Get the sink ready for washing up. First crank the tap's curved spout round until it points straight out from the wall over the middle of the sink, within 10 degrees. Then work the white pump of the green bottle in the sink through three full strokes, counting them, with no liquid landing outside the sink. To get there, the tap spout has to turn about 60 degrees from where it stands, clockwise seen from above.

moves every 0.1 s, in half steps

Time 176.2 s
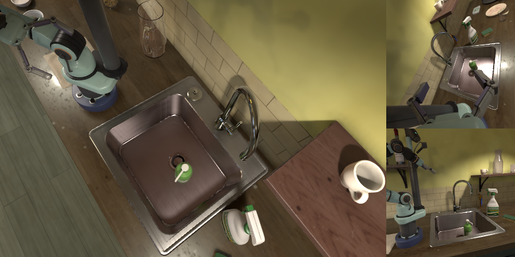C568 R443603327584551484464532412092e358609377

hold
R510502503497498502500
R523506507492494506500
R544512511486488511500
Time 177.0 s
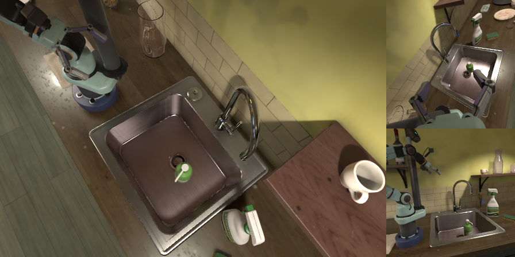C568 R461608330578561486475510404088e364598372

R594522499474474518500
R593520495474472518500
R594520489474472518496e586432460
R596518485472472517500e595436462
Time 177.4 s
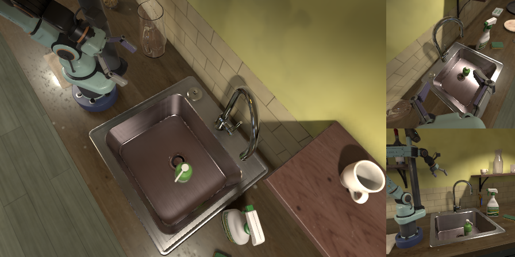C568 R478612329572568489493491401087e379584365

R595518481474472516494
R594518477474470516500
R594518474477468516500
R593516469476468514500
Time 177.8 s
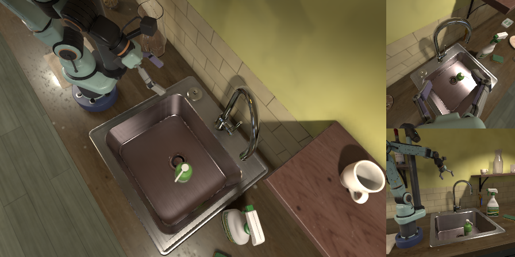C568 R496615325566574491515476404082e400574360

R591514466476468514500
R570510472480476511500
R539506484
Re527498512
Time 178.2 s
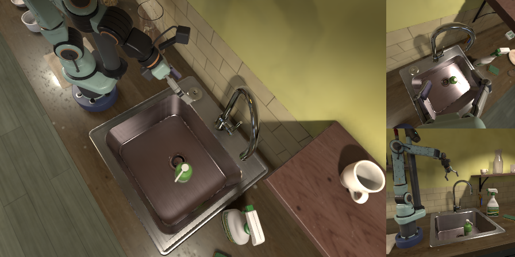C568 R508617320563577492529467410082e420570362

R502500499499500498500
hold
Re506500508
R509502495498496501497
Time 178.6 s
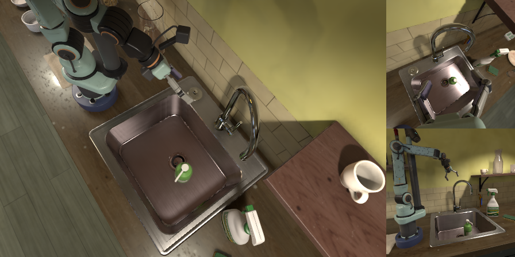C568 R508617320563577491529466410082e421570363

R539506482491486505500
R560510475485478510500
R548508480488482507500e564508485
Re523504487
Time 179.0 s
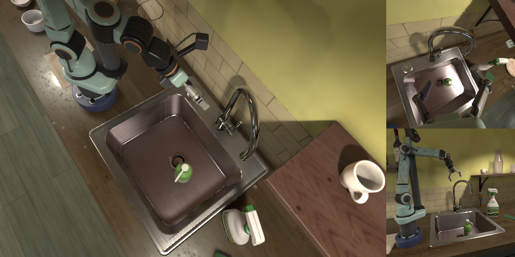C568 R516618317560579493540462417082e434571362

R505500496
hold
R500500500e491500495
R509502495497498500500e500502487
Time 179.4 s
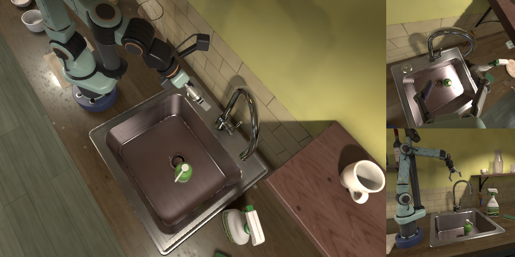C568 R516619317561579493540462417079e434571361

R538504480489486506500e532510469
R569510468482474509497
R586514457477466510500
R589514455479466509496
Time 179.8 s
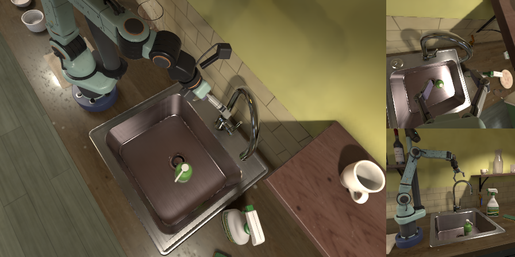C568 R529620310558582493555456429077e443574353

R587512452479466509500
R579512455479468506500
R569510461481472505500
R555506466485478504500
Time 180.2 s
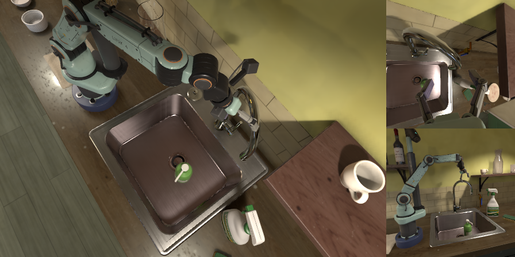C568 R543623302554584494570451447075e459586341

R541504475490484503500
R528502483493490501500
R514502492
hold
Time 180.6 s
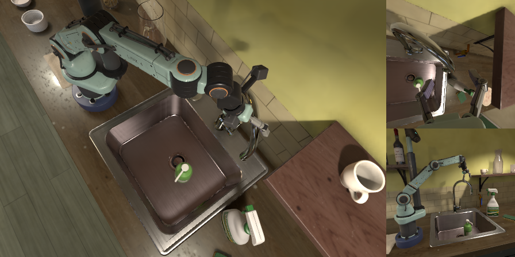C568 R547623300554584494573450454075e465593335

hold
hold
R514520499500500500495
R530542496500500500488
R537554496
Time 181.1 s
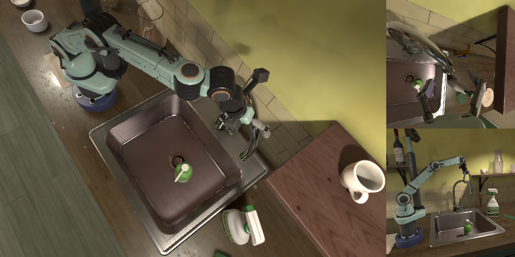C568 R550627299554584494573450454068e467596335

R535550495500500500487
R526538497
R519526498500500500460
R512516498500500500460
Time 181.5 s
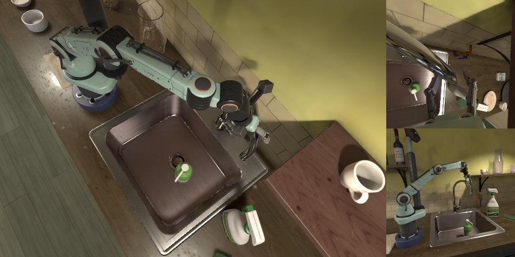C568 R555634299554584494573450454047e471601334

R507510499500500500460
R503504500500500500469
hold
hold
hold
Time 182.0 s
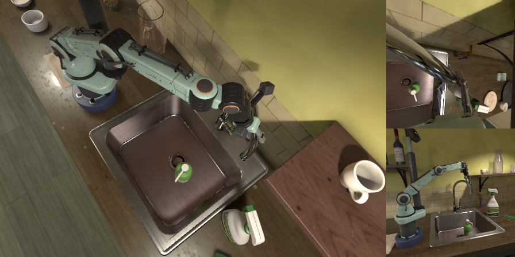C568 R556635298554584494573450453023e472602333

Re492488503
hold
Re487486500
hold
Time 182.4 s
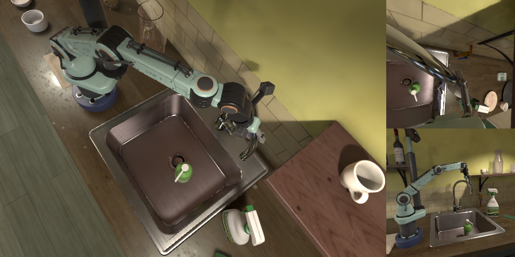C568 R556635298553584495573451453023e470600334

hold
hold
hold
R489502499499508498500e479484493
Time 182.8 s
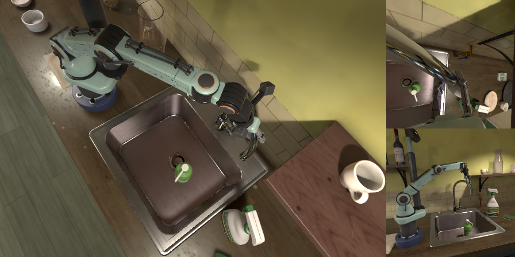C568 R556635298553584495573451453023e470600333

R473502498499518498500
R450502499499532498500
R436502503498540501500
R434502507498544501500
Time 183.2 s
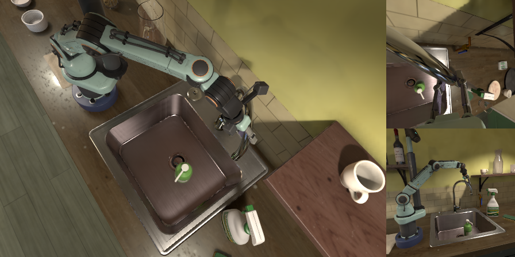C568 R549635298552584486563450441023e461592334

R435502511498544501500
R434502517498544501500
R436502523498544501500
R439502526498544501500
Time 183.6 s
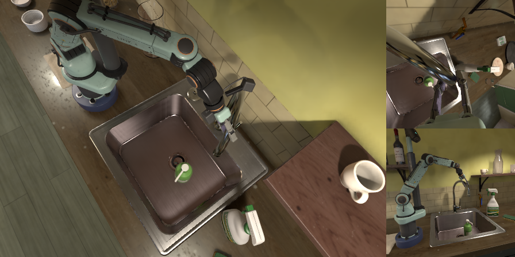C568 R537635301546584471543450425023e452583339

R441502532498544501500
R443502535498544501500
R447502540498544501500
R451502544498544501500
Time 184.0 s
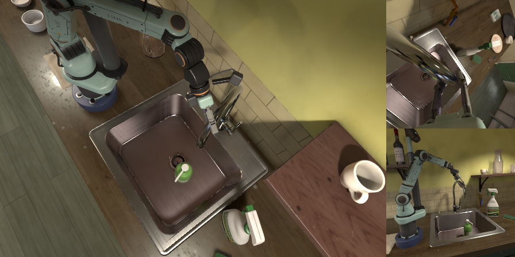C568 R526635307535584459519450415023e447578346

R455502546500542503500
R462502543500536503500
R472502535500528503540
R483502524498516501500
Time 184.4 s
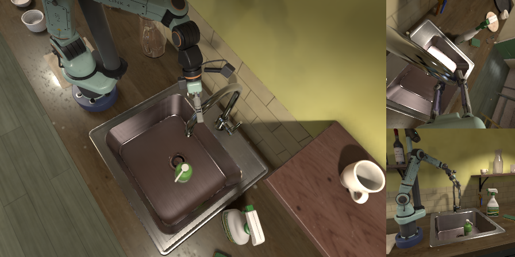C568 R519635314524584451497451413023e446576351

hold
hold
hold
hold
